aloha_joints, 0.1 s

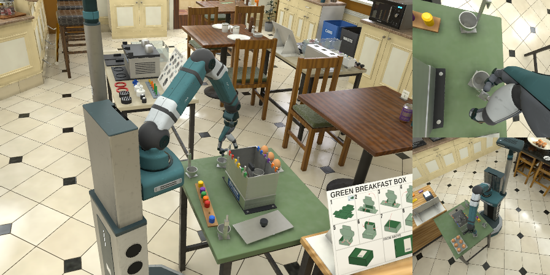R joints -17 45 99 36 -105, 547 114 97, 32 -51 -80, -43 67 -60, 48, tips 15 34 124, 23 74 97, 4 120 123. Torso joints 677. Base. Camera -440 -996 1033, 51 69 -51, 82 -57 5
[-0.303, 0.782, 1.727, 0.636, -1.834, 0.50, 0.015, 0.034, 0.124, 0.023, 0.074, 0.097, 0.004, 0.120, 0.123, 0.677, 0.000, 0.000, 0.000]

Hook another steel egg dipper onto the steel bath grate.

[-0.303, 0.782, 1.727, 0.634, -1.834, 0.48, 0.015, 0.037, 0.124, 0.023, 0.074, 0.097, 0.004, 0.120, 0.123, 0.677, 0.000, 0.000, 0.000]
